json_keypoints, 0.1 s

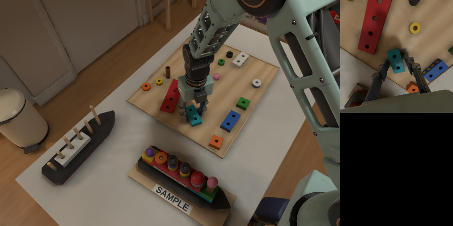R 463 -193 34, -1 0 -100, -55 -84 0, 54. Base. Camera 218 230 767, 35 -42 -83, -79 -61 -2
{"arm": {"points": [463.5, -193.0, 153.5, 482.9, -162.0, 33.4, 442.4, -224.1, 33.7]}, "base": [0.0, 0.0, 0.000]}

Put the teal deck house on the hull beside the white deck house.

{"arm": {"points": [463.6, -193.0, 153.7, 474.6, -174.4, 33.6, 450.8, -211.6, 33.8]}}
